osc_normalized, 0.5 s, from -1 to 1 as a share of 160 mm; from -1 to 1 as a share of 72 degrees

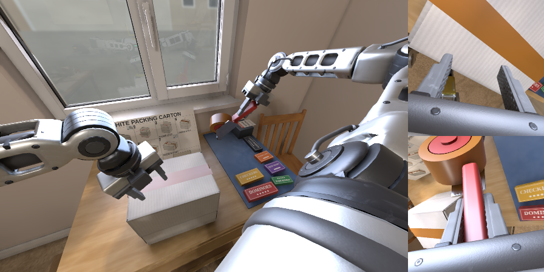R 374 -519 323, 30 34 -89, -47 -76 -45, 22. L 348 -92 278, 5 -24 -97, 3 -97 24, 60. Base. Head -42 38. Camera 105 -58 603, 59 -53 -62, -67 -74 0

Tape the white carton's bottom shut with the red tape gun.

[0.185, -0.300, -0.683, -0.271, -0.247, -0.040, 0.99, 0.145, 0.176, -0.024, -0.125, 0.443, 0.231, -0.09, 0.000, 0.000, 0.000, 0.000, 0.000]
